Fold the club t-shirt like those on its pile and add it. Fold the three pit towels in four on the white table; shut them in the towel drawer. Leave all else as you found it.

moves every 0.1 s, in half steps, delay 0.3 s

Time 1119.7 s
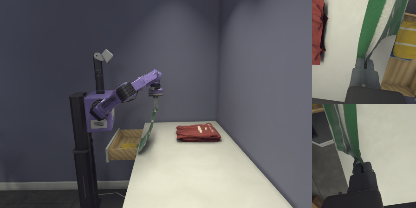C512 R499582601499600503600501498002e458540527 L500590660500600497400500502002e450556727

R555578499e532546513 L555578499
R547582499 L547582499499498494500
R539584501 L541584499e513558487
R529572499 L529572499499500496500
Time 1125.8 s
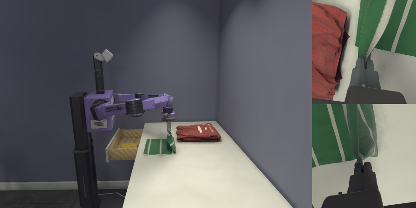C512 R518624597505600503600495498002e468562526 L521631656511599497401511502002e458583718

R434540499500500492500 L444534499500500492500e477520532
R436544499500500492500 L446536498500500492500e476522530
R438548500500500492500 L450538498500500492500e476524528
R440552500500500490500 L452540499500500490500
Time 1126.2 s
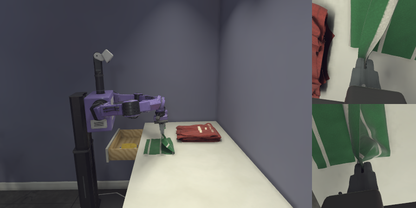C512 R506629597509600503600491498002e464563521 L511636655514599496401514502002e454585725

R445554501500500490500 L455540500499500488500
R447556500500500490500 L456542498499500488500
R449558500500500490500e499528494 L461542499499498488500
R454558499500500490500e499532494 L465544498499500488500e477526518
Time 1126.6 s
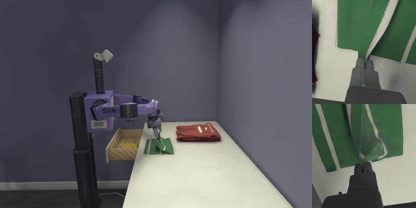C512 R496637597515599503599486498002e462566517 L503642655519598496402519501002e450589730

R465550500500500490500 L473538500499500488500e480526513
R475538500500500492500 L480530501500500490500
R486522501
hold
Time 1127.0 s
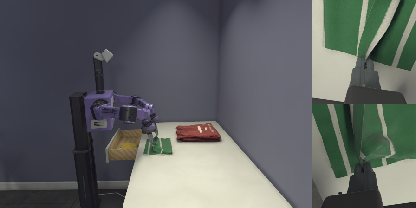C512 R487646597521598503598479498002e461570516 L496649655526596496404526501002e446593733

hold
hold
hold
R498502499 L498504500501500498500
